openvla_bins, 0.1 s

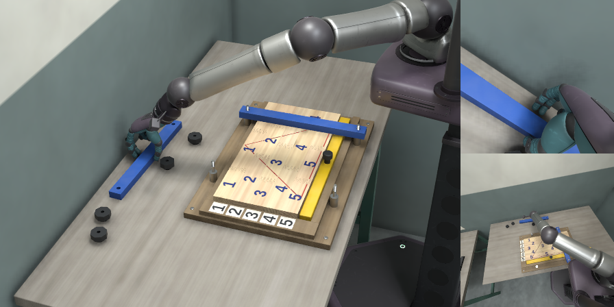R -224 2 1946, 2 81 59, -92 -21 32, 45, tips 15 17 124, 24 77 125, 6 77 125, -10 40 66, -21 39 59. Base. Camera 1148, -2 -81 -59

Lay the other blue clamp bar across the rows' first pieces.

128 128 128 128 128 128 83 129 136 128 127 121 129 127 119 128 128 128 128 128 128 128 128 128 128
